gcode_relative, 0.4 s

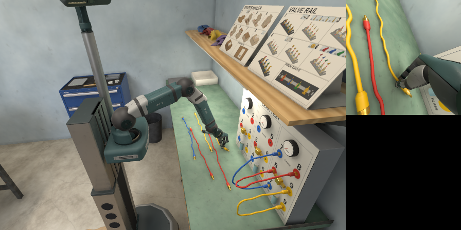R 644 224 17, 11 -16 -98, 82 57 0, 0, tips 16 34 127, 17 52 126, 6 44 72. Base. Camera 264 -769 909, 3 86 -52, 100 -7 -6

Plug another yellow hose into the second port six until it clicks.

G91 G1 X3.2 Y5.6 Z-0.3 A-13.3 B-10.3 C19.6 S0.2
M100 (thumb) 0.1 1.2 0.1
M100 (middle) 0.0 0.1 -4.6
